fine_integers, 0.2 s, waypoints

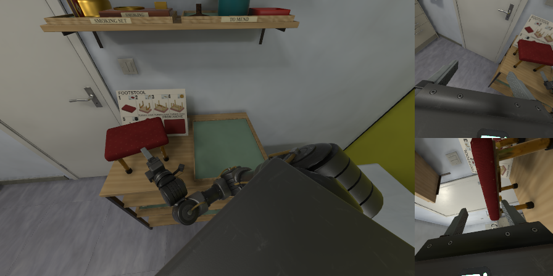R 548 -90 1004, 100 3 0, 0 0 -100, 76. L 472 393 1266, 79 -17 -59, -27 -96 -9, 110. Base. Head -41 46. Camera 110 -53 1490, 52 -45 -72, -66 -76 0
54846,-9038,100356,-12248,11935,-11890,7588,47242,39325,126597,27242,-4396,14058,11000,0,0,0,-7146,8039

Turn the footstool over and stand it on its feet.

54788,-8947,100470,-12208,11878,-11917,7588,47323,39328,126650,27248,-4396,14055,11000,43,0,-2,-7135,8038
